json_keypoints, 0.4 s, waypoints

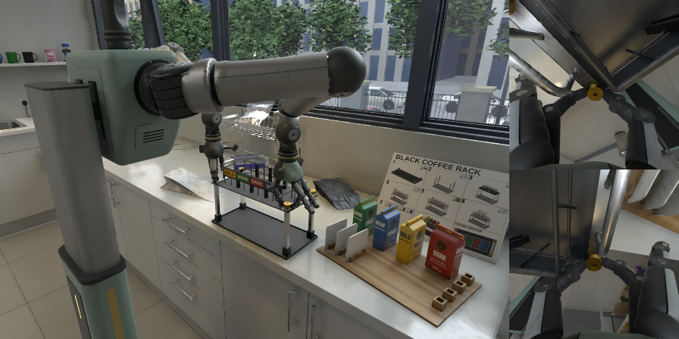R 405 -282 204, 1 0 -100, 26 -96 0, 21, tips 0 -20 144, 23 90 140, 0 19 146, -23 91 139. L 394 75 205, -1 -1 -100, -69 -72 2, 21, tips 0 22 144, 23 -90 139, 0 -17 146, -23 -89 139. Base. Camera -325 -874 661, 66 67 -34, 71 -71 -2
{"right": {"points": [404.0, -282.1, 324.4, 399.4, -262.6, 204.4, 410.2, -302.3, 204.5], "thumb": [0.0, -20.3, 144.3], "index": [23.0, 89.8, 139.5], "middle": [0.0, 18.6, 146.0], "ring": [-23.0, 90.9, 138.7]}, "left": {"points": [395.2, 75.9, 325.0, 379.4, 59.9, 205.3, 408.0, 89.7, 204.7], "thumb": [0.0, 21.7, 144.3], "index": [23.0, -90.4, 139.1], "middle": [0.0, -17.3, 146.0], "ring": [-23.0, -89.0, 139.3]}, "base": [0.0, 0.0, 0.000]}

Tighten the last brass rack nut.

{"right": {"points": [403.9, -283.4, 324.4, 386.7, -269.7, 204.4, 422.0, -296.2, 204.4], "thumb": [0.0, -21.2, 144.3], "index": [23.0, 91.5, 138.5], "middle": [0.0, 19.8, 146.0], "ring": [-23.0, 91.2, 138.8]}, "left": {"points": [393.4, 76.3, 324.0, 392.4, 51.9, 204.4, 394.2, 96.7, 203.7], "thumb": [0.0, 24.2, 144.4], "index": [23.0, -90.5, 139.3], "middle": [0.0, -18.5, 145.6], "ring": [-23.0, -90.0, 138.6]}, "base": [0.0, -0.1, 0.000]}
